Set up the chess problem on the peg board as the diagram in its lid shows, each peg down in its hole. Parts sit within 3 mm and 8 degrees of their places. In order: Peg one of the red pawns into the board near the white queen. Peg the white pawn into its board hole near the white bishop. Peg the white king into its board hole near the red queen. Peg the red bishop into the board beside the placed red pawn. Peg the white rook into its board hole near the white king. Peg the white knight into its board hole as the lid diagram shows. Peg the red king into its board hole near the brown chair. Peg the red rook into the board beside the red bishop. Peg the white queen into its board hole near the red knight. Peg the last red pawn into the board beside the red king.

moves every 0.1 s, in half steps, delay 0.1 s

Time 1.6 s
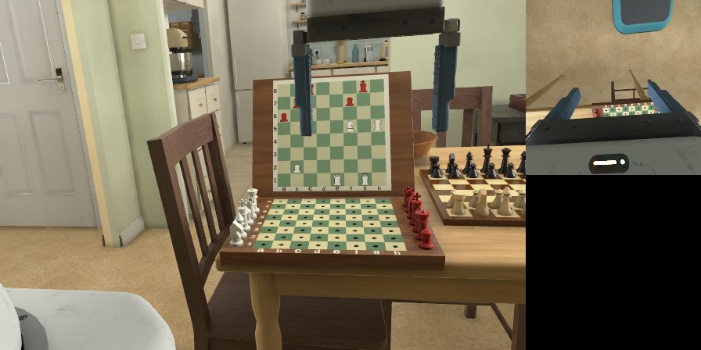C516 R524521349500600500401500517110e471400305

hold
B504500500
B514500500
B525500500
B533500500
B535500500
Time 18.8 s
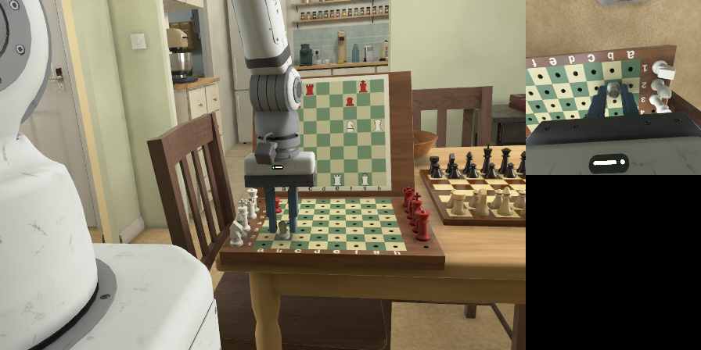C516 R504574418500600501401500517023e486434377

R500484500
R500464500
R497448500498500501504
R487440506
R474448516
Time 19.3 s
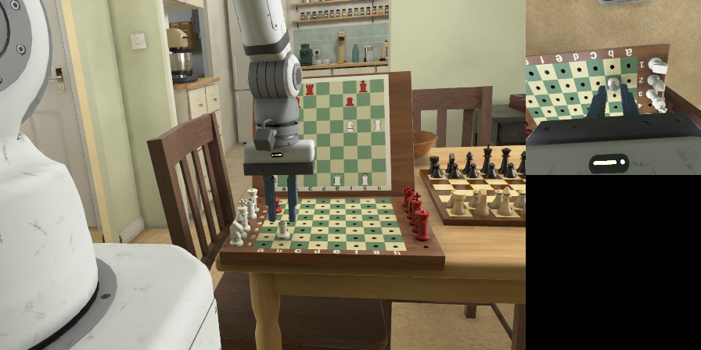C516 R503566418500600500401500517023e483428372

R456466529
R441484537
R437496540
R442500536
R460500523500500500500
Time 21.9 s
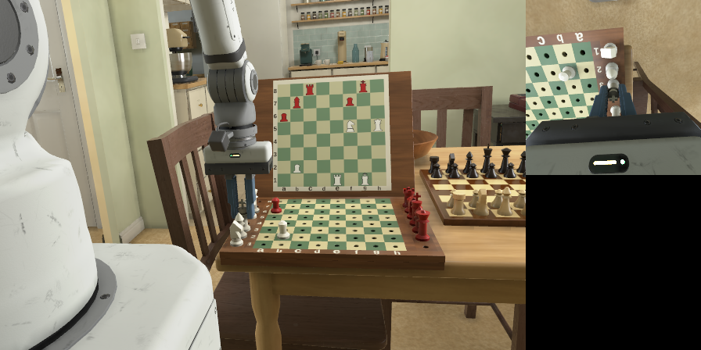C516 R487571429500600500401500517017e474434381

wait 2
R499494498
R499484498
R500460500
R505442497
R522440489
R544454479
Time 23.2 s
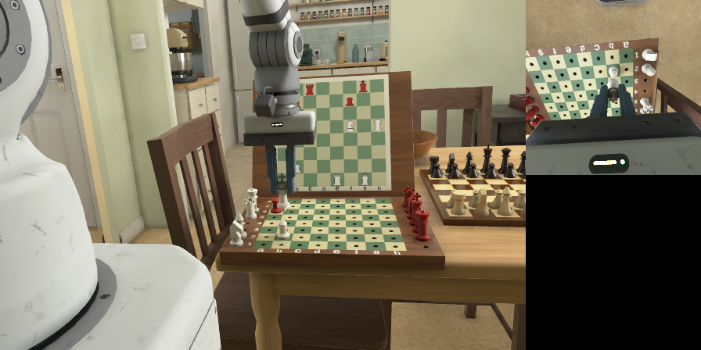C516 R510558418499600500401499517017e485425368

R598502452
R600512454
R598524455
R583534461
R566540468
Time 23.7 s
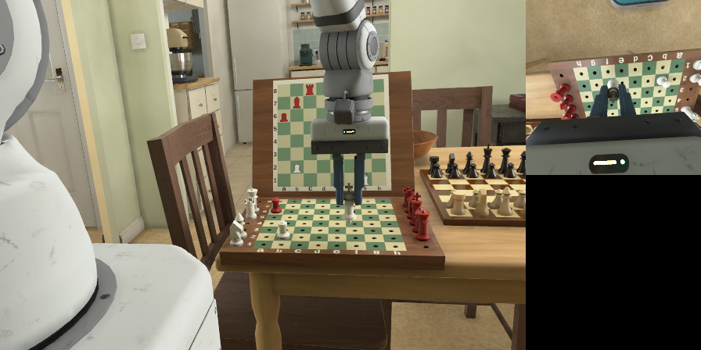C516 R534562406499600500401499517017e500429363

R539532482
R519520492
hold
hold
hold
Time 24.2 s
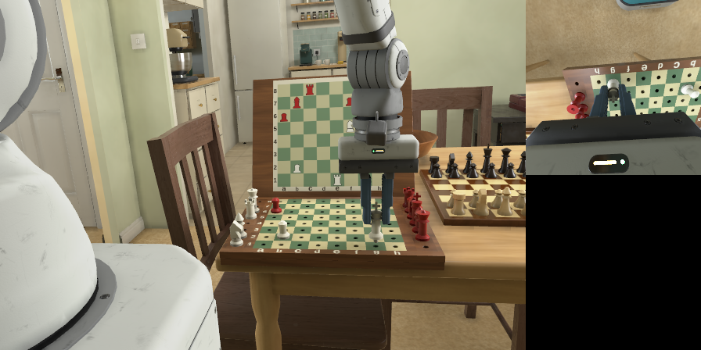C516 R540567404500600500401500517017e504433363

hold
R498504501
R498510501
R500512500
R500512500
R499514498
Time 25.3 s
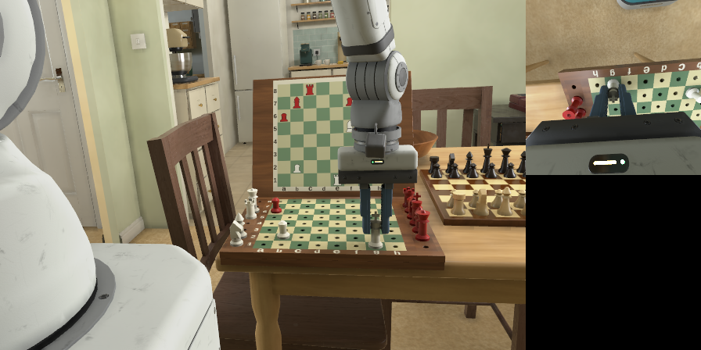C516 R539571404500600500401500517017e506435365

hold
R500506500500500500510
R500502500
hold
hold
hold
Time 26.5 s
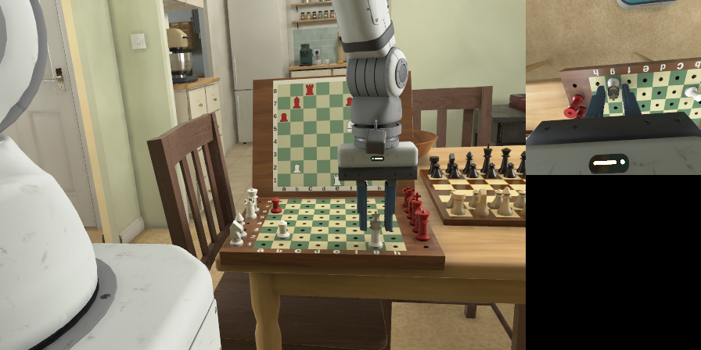C516 R540566404500600500401500517027e504433364

R517434510
R534440517
R555466529
R571492538
R575514540
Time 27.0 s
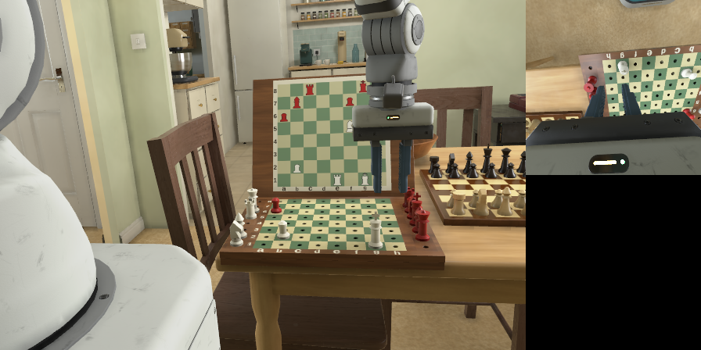C516 R552556411500600500401500517027e505432361

R568522537
R547520525
R528512515
R511504505
hold
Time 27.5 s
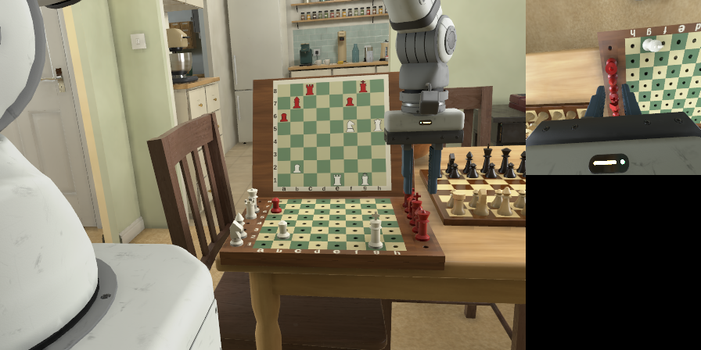C516 R561560415500600500401500517027e512441365

hold
hold
R499512498
R499528498
R499546498
R500552500
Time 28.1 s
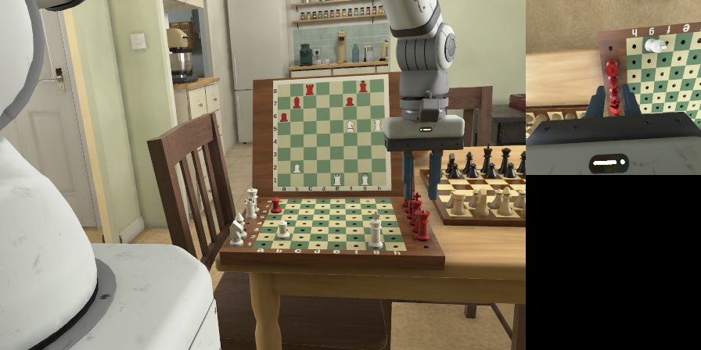C516 R561565415500600500401500517027e513444366

R500546500
R500536500
R500522500
R500512500
R500502500
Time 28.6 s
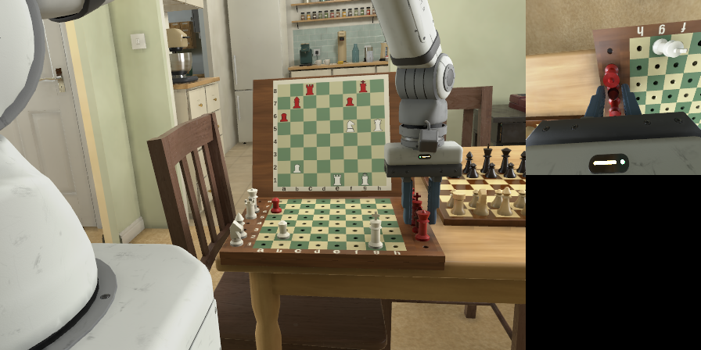C516 R561573415500600500401500517027e515449368

hold
R500498500500500500473
R500500500
hold
hold
hold
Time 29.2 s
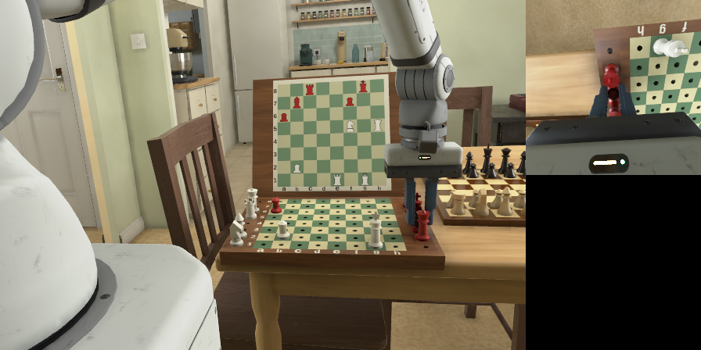C516 R561573415500600500401500517016e515449368

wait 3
R500494500
R500484500
R500460500
R498440501
R492434506
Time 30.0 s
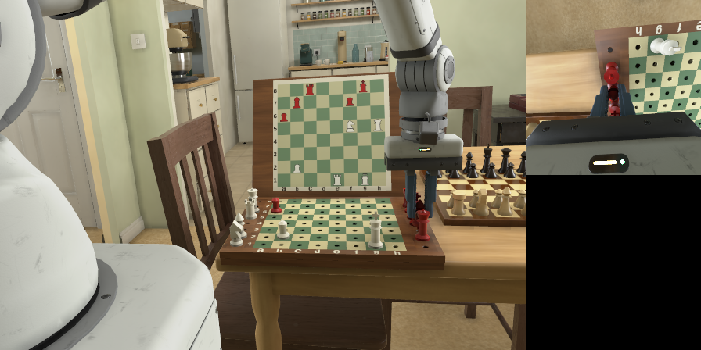C516 R561566415500600500401500517016e513444367

R480446514
R459466532
R437486550
R422496563
R417500566
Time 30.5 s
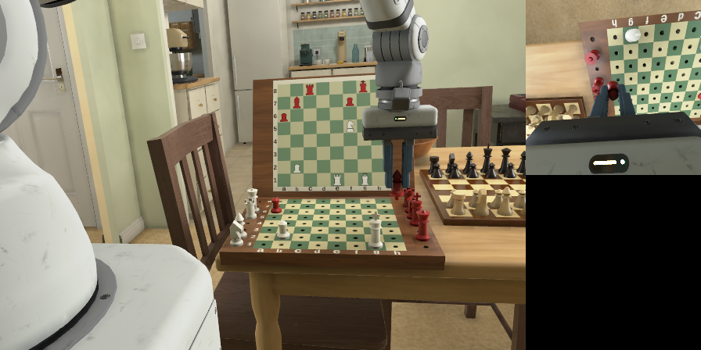C516 R549559425500600500402500517016e505440370

R417500566
R416500565
R416502568
R416504568
R416516568
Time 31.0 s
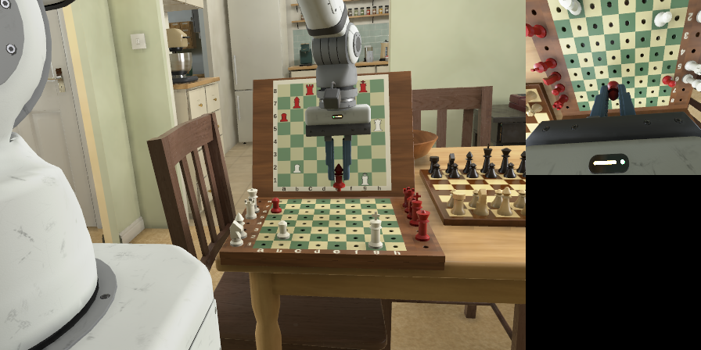C516 R527559442500600500401500517016e493441379

R418530564
R429542556
R445544544
R467534526
R487520512
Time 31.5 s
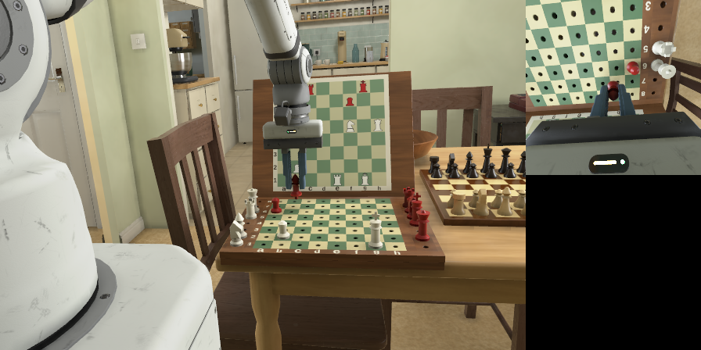C516 R511568455500600499401500517016e485450388

hold
hold
hold
hold
R499504498
R499508498
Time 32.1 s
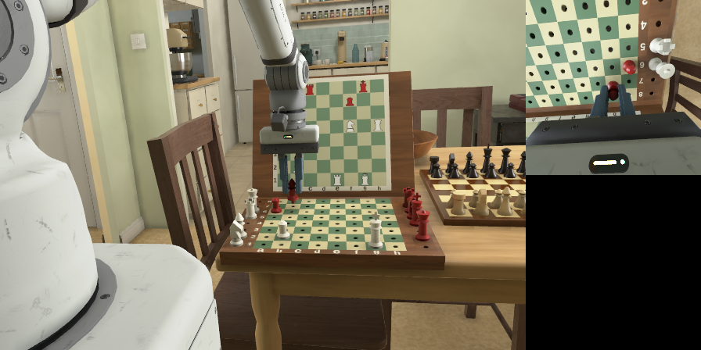C516 R510569455500600500401500517016e485451389

R499512498
R500512500
R500514500
R500514500
R500514500
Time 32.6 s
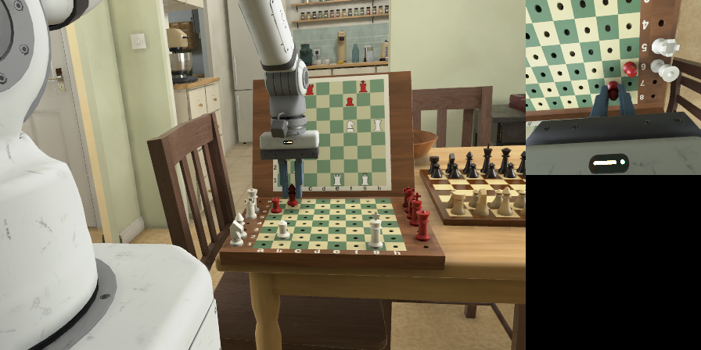C516 R510573455500600500401500517016e486453390

R500514500
hold
hold
R500506500500500500510
R500502500
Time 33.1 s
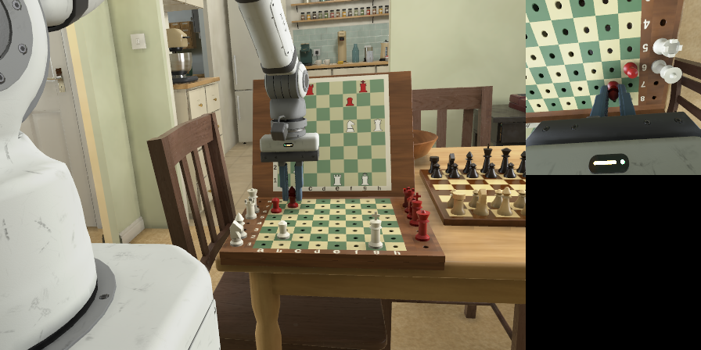C516 R510574455500600500401500517023e486454390

R500500500
hold
hold
hold
hold
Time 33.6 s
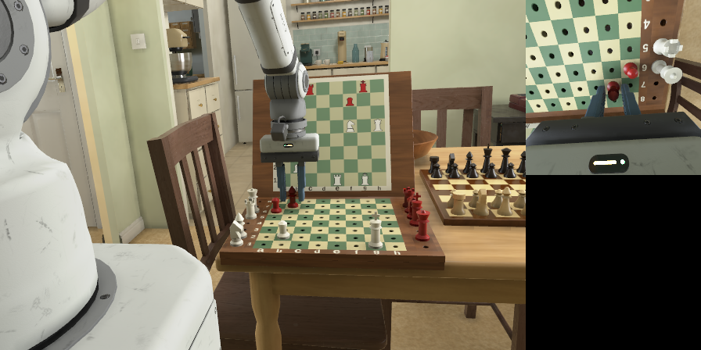C516 R510573455500600500401500517026e486454390

hold
R500494500
R500484500
R499466498
R498450497500500500503
R486444490
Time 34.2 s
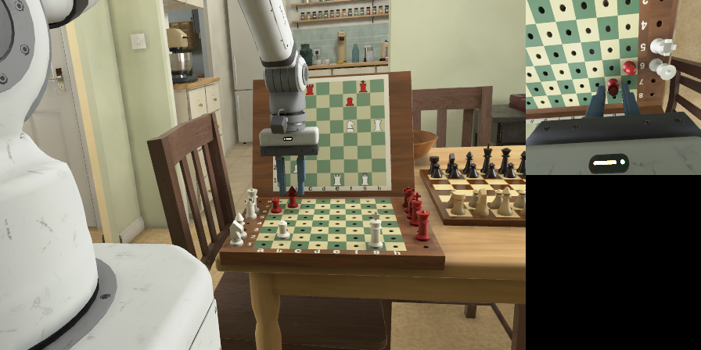C516 R510567455500600500401500517026e485449388

R468450483
R445466471
R429484462
R424494459
R429498462
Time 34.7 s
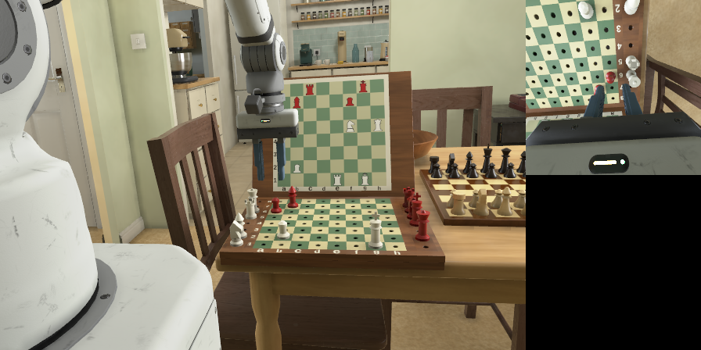C516 R496560447500600500401500517029e477438383

R450500472
R471500484
hold
hold
R500500500
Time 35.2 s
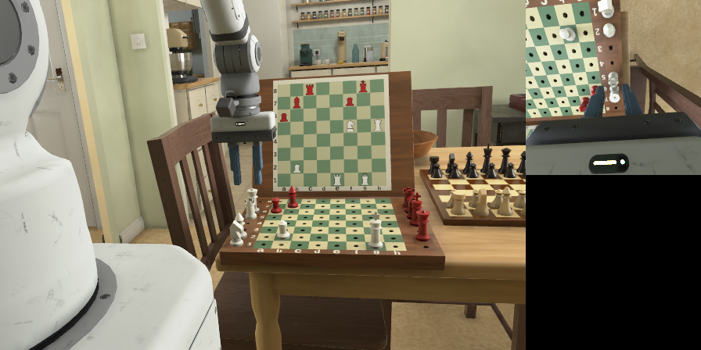C516 R489560444500600500401500517029e473434381

hold
R500502500
R500512500
R500524500
R499540498
R499548498
R499546498
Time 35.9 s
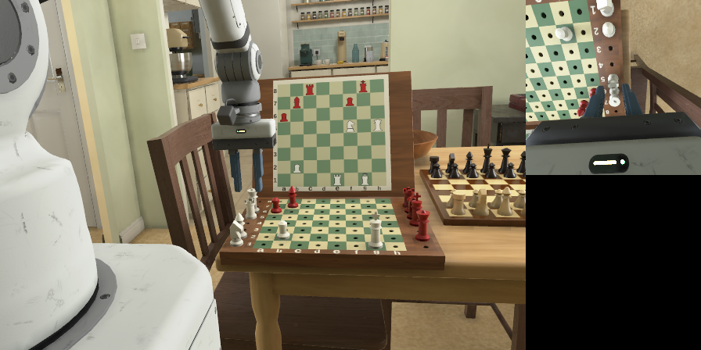C516 R489566443500600500401500517029e474439385

R500534500
R502520499
R502510499
hold
hold
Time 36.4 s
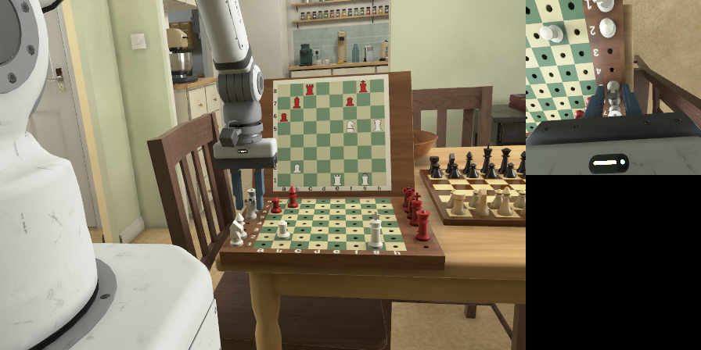C516 R489573443500600500401500517029e475442387

R500498500500500500471
hold
R500500500
hold
hold
hold
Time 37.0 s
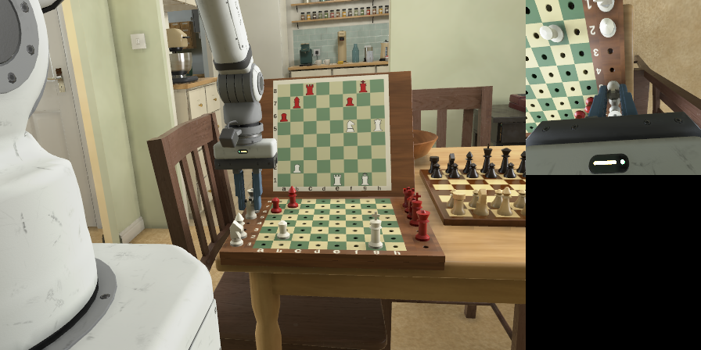C516 R489573443500600500401500517019e475442387

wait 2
R500494500
R500482500
R502460499
R504444495
R519448479
R539466458
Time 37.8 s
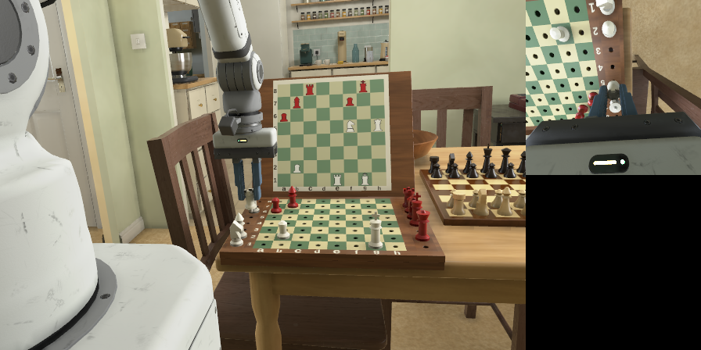C516 R490564443500600500401500517019e474436382

R561482437
R571492424
R577498418
R578502417
R578506417
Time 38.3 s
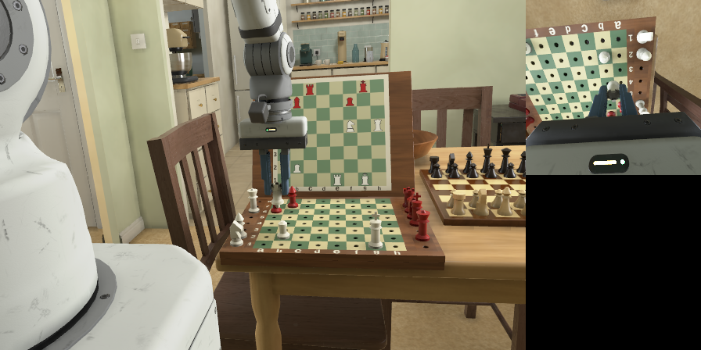C516 R506561425500600500401500517019e485429372

R577514418
R568526427
R557534442
R533530464
R516520484
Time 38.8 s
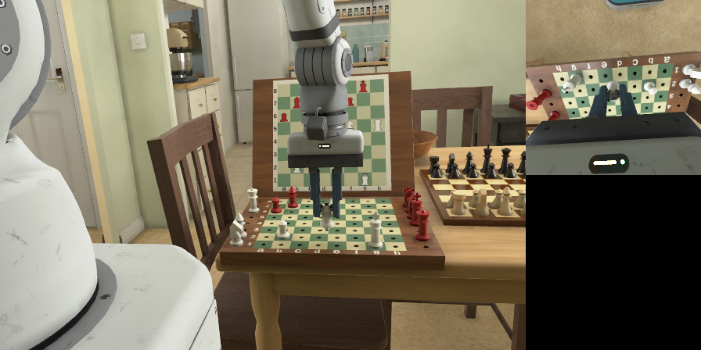C516 R524567407500600500401500517019e496430367

hold
hold
hold
hold
R500504500
R500508500
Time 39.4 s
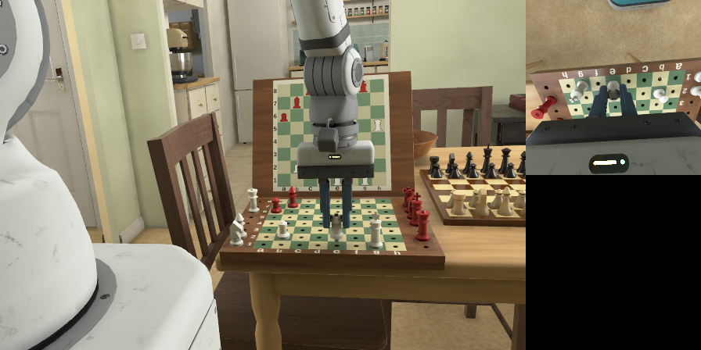C516 R525569406500600500401500517019e497431367

R499512498
R499512498
R499514498
R500516500
R500516500
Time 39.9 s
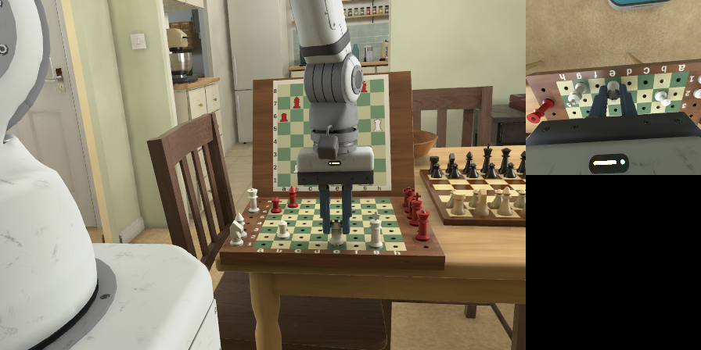C516 R525572406500600500401500517019e498433369

R500512500
R500510500
hold
hold
R500506500500500500510
R500502500500500500509
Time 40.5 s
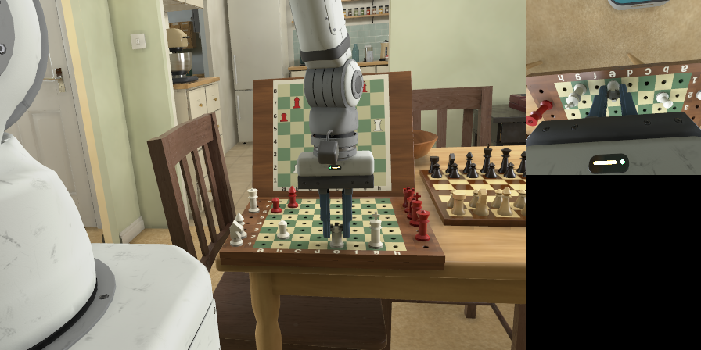C516 R525573406500600500401500517019e498433369

hold
hold
hold
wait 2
R500492500
R500482500
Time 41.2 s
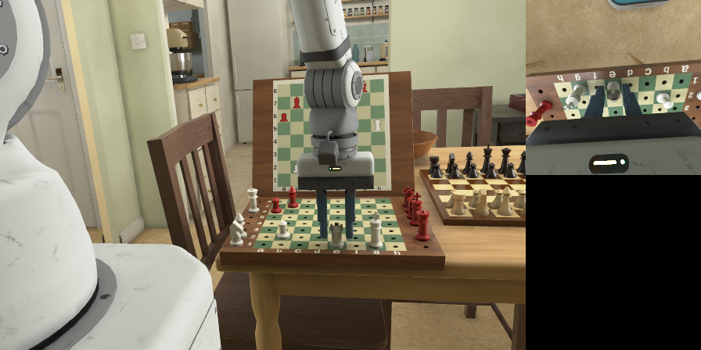C516 R525573406500600500401500517028e498433369

R499460498
R493444500
R473444504
R451458510
R424476515
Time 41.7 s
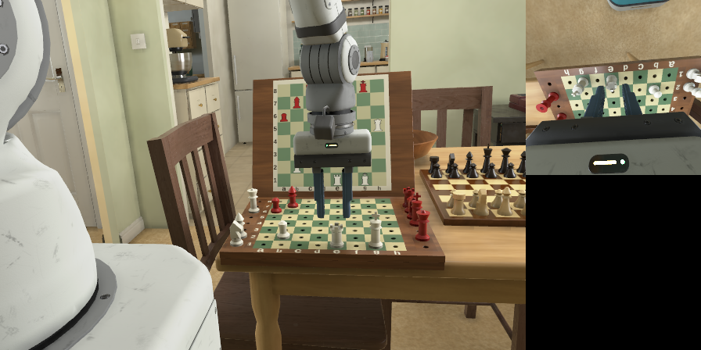C516 R521562407500600500402500517028e492425364

R405490519
R394498519
R392500521
R398500519
R408500516
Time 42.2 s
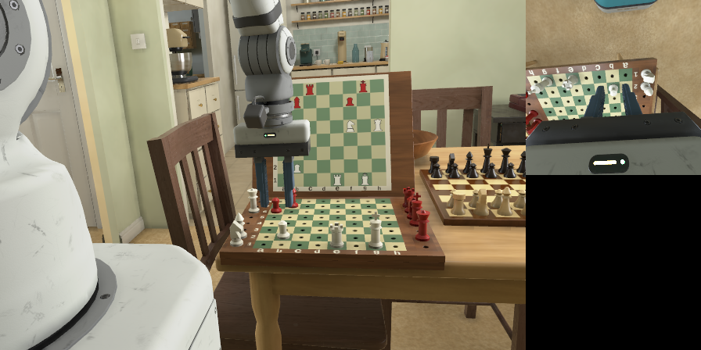C516 R494560412501600500401501517028e477422368

R434500510
R463500507
R487500502
R497500502
hold
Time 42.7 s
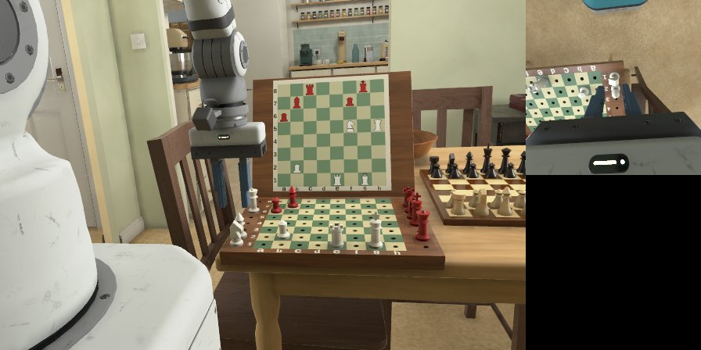C516 R484560414500600500402500517028e471421369

hold
R500512500
R500528500
R500546500
R500552500
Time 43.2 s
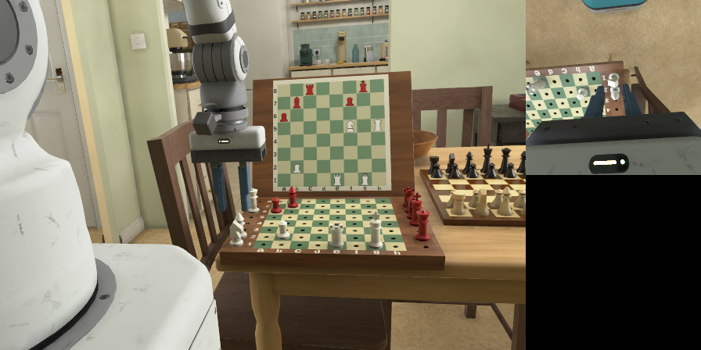C516 R484564414500600500401500517028e472425372

R499548498
R499536498
R499522498
R500512500
hold
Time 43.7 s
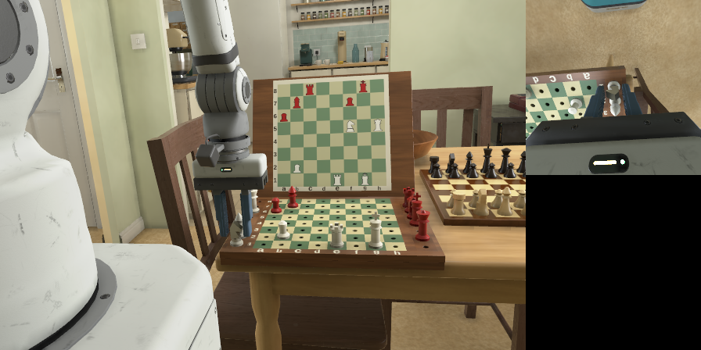C516 R484574414500600500401500517028e474430378

hold
R502498499500500500472
hold
R500500500
hold
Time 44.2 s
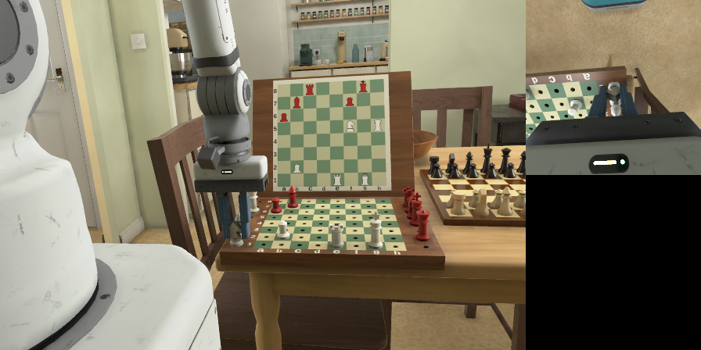C516 R484574414500600500401500517019e474430378

hold
hold
R500492500
R500480500
R500454500
R500432500
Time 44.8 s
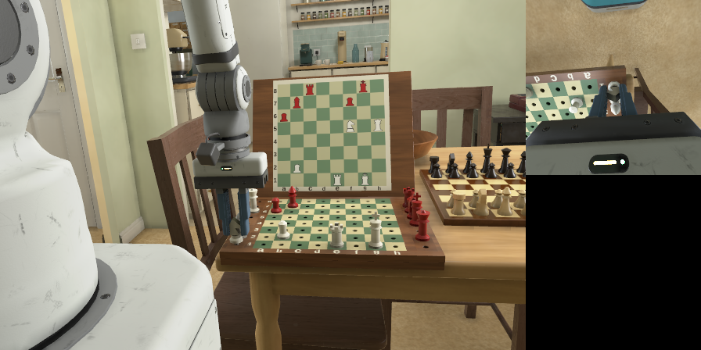C516 R484570414500600500401500517019e473427375

R500424500
R507434503
R531458512
R558480523
R584496531
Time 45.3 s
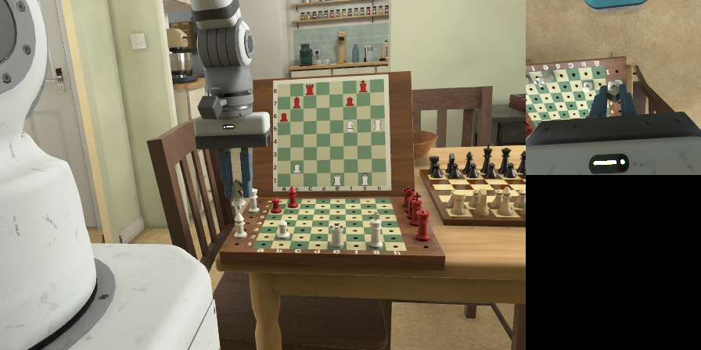C516 R492556417500600500401500517019e474420367

R601500538
R611502541
R612502543
R611504541
R609506543
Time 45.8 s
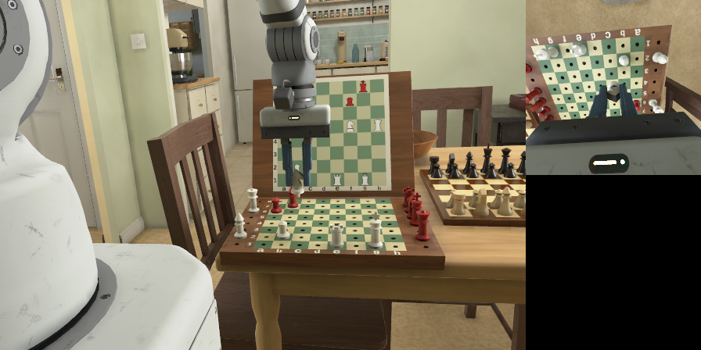C516 R517556427500600500401500517019e488429371

R605522541
R594540536
R566556524
R536556513
R513542505
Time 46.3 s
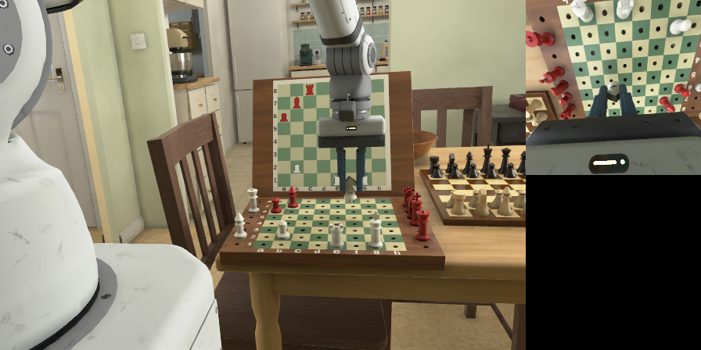C516 R538568434500600500401500517019e500445377

R504524502
hold
hold
hold
R497504500
R498510501
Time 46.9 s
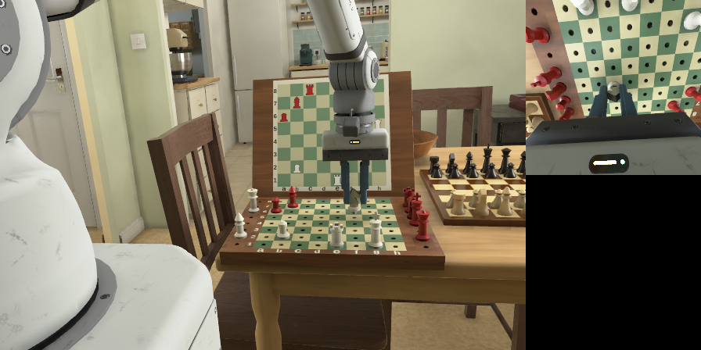C516 R538570435500600500401500517019e501447378

R500512500
R500512500
R500512500
R500514500
R499516498
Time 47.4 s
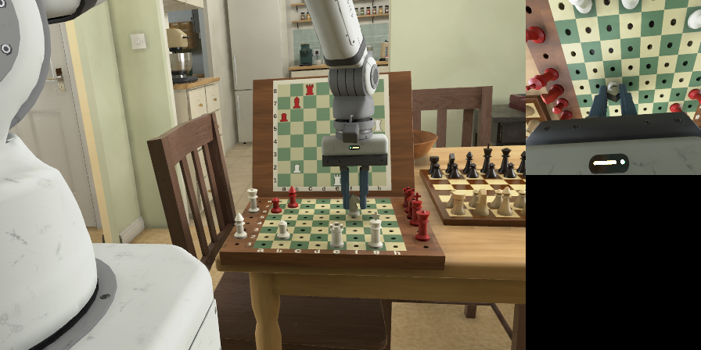C516 R538572435500600500401500517019e502449379

R499516498
hold
hold
R500506500498500501511
R500502500
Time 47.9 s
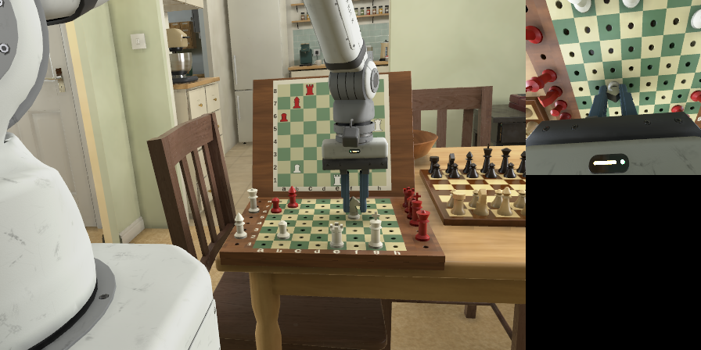C516 R538574435500600500401500517019e502450380

R500502500500500500500
hold
hold
hold
hold
